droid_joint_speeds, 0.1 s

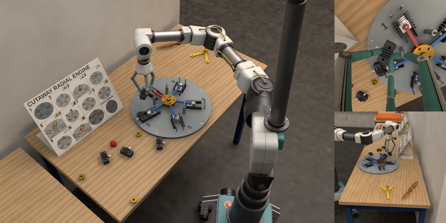R joints 102 59 -87 83 -89 97 31, 594 -347 111, 0 0 -100, -99 12 0, 16, tips 0 -29 199, 5 5 198, -5 5 198. Torso joints 252. Base. Camera 273 819 1346, 12 -64 -76, -99 -17 -1

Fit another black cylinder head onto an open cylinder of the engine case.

[-0.06, 0.09, 0.03, -0.52, -0.09, -0.03, 0.34, 1.00, 0.000, 0.000, 0.000, 0.000, 0.000, 0.000, 0.000, 0.000, 0.000, 0.000, 0.000, 0.000, 0.00]
